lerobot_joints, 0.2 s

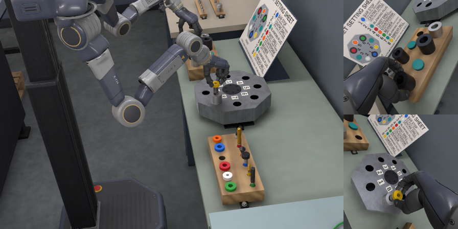R joints 24 27 -47 99 22 -78 -1, 506 -66 950, 1 0 -100, 86 51 1, 20, tips 15 29 124, 25 65 126, 5 63 125, -10 43 56, -22 42 51. L joints 64 38 -27 63 51 -84 -70, 470 483 880, 0 0 -100, -87 50 0, 52, tips 15 -13 124, 24 -80 125, 6 -81 126, -10 -41 66, -21 -39 59. Torso joints 662. Base. Camera 302 -1462 1820, 2 81 -58, 99 -8 -9
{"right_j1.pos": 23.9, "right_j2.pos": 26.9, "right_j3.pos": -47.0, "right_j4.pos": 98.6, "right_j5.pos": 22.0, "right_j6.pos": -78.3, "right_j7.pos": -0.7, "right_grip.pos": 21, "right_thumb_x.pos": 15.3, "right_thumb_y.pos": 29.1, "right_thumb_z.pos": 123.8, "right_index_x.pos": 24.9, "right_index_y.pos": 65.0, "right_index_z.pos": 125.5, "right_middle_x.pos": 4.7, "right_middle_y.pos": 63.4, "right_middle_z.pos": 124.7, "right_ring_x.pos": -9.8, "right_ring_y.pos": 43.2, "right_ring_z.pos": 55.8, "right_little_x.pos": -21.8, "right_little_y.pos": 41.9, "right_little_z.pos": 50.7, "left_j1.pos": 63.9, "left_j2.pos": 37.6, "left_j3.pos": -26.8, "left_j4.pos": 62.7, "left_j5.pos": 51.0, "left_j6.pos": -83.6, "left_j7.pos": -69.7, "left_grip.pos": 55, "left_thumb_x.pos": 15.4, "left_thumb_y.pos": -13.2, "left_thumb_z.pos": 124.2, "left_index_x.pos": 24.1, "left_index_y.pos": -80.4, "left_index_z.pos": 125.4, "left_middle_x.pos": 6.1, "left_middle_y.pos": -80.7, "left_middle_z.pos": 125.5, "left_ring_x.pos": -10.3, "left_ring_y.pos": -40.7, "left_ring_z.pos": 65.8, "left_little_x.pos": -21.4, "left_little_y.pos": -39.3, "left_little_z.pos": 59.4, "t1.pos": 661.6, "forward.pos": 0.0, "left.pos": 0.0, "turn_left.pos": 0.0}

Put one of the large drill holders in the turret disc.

{"right_j1.pos": 25.3, "right_j2.pos": 24.0, "right_j3.pos": -47.1, "right_j4.pos": 97.6, "right_j5.pos": 21.6, "right_j6.pos": -74.5, "right_j7.pos": -3.0, "right_grip.pos": 5, "right_thumb_x.pos": 19.3, "right_thumb_y.pos": 65.1, "right_thumb_z.pos": 107.3, "right_index_x.pos": 20.8, "right_index_y.pos": 43.5, "right_index_z.pos": 117.3, "right_middle_x.pos": 5.1, "right_middle_y.pos": 45.8, "right_middle_z.pos": 116.2, "right_ring_x.pos": -10.1, "right_ring_y.pos": 42.7, "right_ring_z.pos": 55.6, "right_little_x.pos": -21.4, "right_little_y.pos": 41.9, "right_little_z.pos": 50.6, "left_j1.pos": 63.9, "left_j2.pos": 37.4, "left_j3.pos": -26.8, "left_j4.pos": 62.7, "left_j5.pos": 51.0, "left_j6.pos": -83.5, "left_j7.pos": -69.7, "left_grip.pos": 45, "left_thumb_x.pos": 15.4, "left_thumb_y.pos": -18.2, "left_thumb_z.pos": 124.2, "left_index_x.pos": 24.1, "left_index_y.pos": -75.4, "left_index_z.pos": 125.4, "left_middle_x.pos": 6.1, "left_middle_y.pos": -75.7, "left_middle_z.pos": 125.5, "left_ring_x.pos": -10.4, "left_ring_y.pos": -40.8, "left_ring_z.pos": 65.5, "left_little_x.pos": -21.0, "left_little_y.pos": -39.4, "left_little_z.pos": 59.3, "t1.pos": 661.6, "forward.pos": 0.1, "left.pos": 0.0, "turn_left.pos": 0.0}
